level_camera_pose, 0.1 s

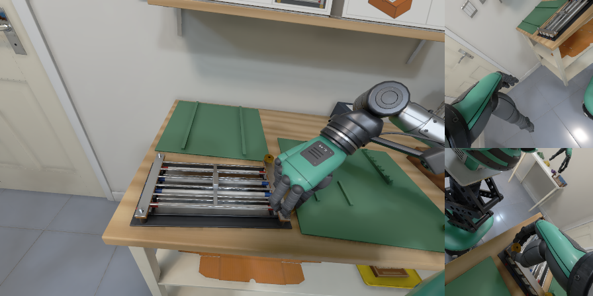R 159 295 204, -2 100 -1, -90 -2 -44, 17, tips 15 30 124, 24 61 126, 7 62 125, -10 43 56, -22 41 51. L -429 175 -62, 0 100 -1, -15 -1 -99, 96, tips 15 12 123, 21 -106 124, 4 -106 125, -13 -107 122, -28 -104 102. Base. Head -22 25. Camera 1185, 6 63 77, 99 -10 0
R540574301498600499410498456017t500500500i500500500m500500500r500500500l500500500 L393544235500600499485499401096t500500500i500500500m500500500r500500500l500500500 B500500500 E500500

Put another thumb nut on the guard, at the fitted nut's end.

R540575301498600499410498456002t500508498i500498499m500494498l501499500 E501500
